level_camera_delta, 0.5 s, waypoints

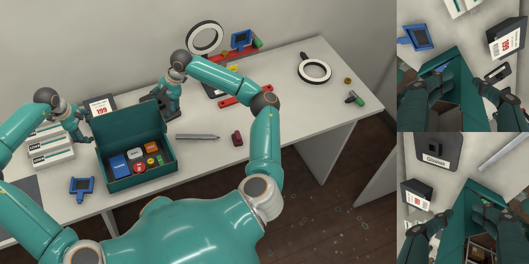R -131 1106 900, -34 94 -8, 76 22 -62, 33, tips 0 -26 146, 12 25 147, -12 25 147. L -372 1105 802, 29 94 19, 11 -23 97, 34, tips 0 26 145, 12 -25 147, -12 -25 147. Base. Camera 1307, 0 81 59, 100 0 0

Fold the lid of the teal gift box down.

R511529463503492501499t500500500i500500500m500499500 L518530468504508502499t500500500i500500500m500501500 B500500500
